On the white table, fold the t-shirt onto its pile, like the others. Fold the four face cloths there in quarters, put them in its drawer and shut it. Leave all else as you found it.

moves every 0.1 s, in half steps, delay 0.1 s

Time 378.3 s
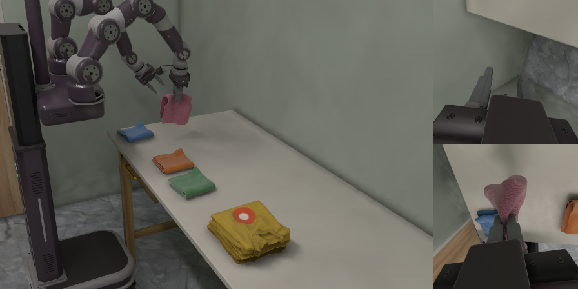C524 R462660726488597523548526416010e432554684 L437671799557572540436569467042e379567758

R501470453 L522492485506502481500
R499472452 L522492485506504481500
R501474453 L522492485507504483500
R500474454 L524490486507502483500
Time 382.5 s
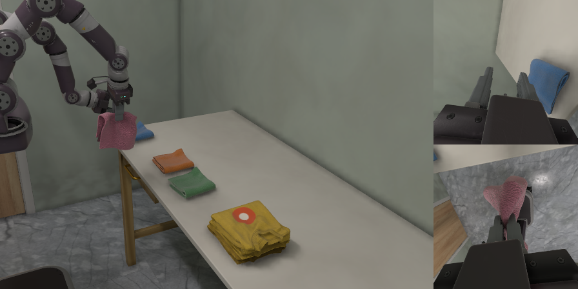C524 R416645619488597522548525416010e375542584 L405667711584534543471594483042e336582673

B451471500
B456474500
B462478500
B469482500
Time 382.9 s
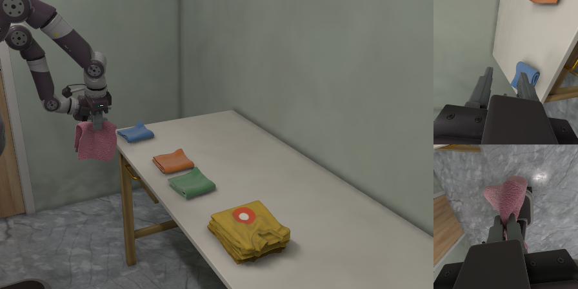C524 R404645599488597522548525416010e364542565 L393667691584534543471594483042e324582655

B476486500
B483490500
B489494500
hold
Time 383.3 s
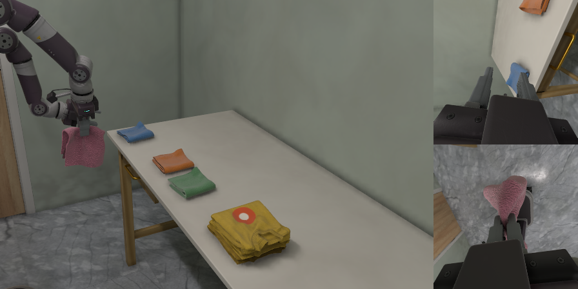C524 R398645589488597522548525416010e359542557 L387667682584534543471594483042e319582647

hold
hold
hold
hold
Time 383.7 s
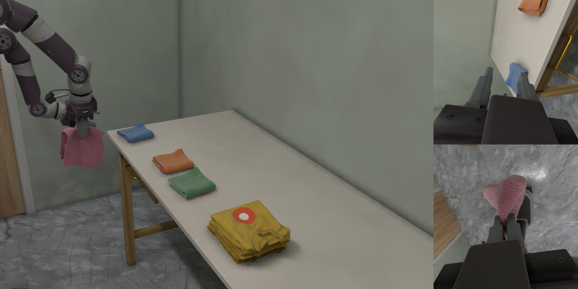C524 R398645589488597521548525416010e359542557 L387667682583534543471594482042e319582646

hold
hold
hold
hold
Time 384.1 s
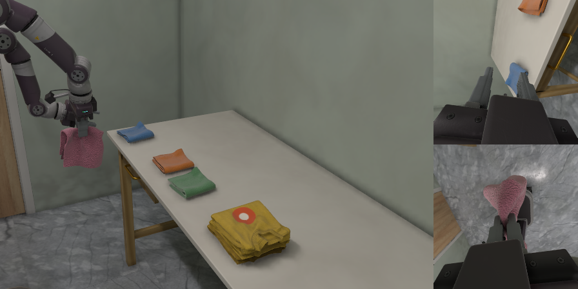C524 R398645589488597522548525416010e359541557 L387667682584534543471594483042e319582646

R498500499 L498502499
R496510498e500512500 L498510499e500512500
R496526498e500528500 L498524499e500526500
R498540499e502542501 L498538499e500540500
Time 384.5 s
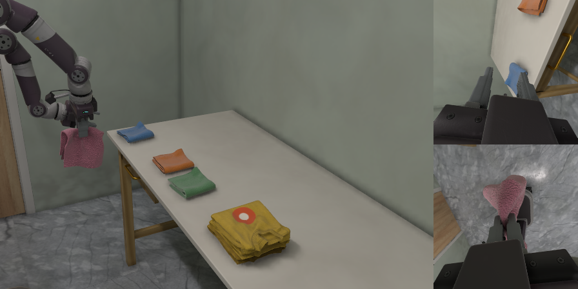C524 R398647589488597521548525416010e359544557 L387669682583534543471594483042e319585647

R500548500e505548503 L498550499e504550502
R500550500e505548503 L498552499e504554502
R498544499e502544501 L498546499e502548501
R496540498e500542500 L496540498e500542500
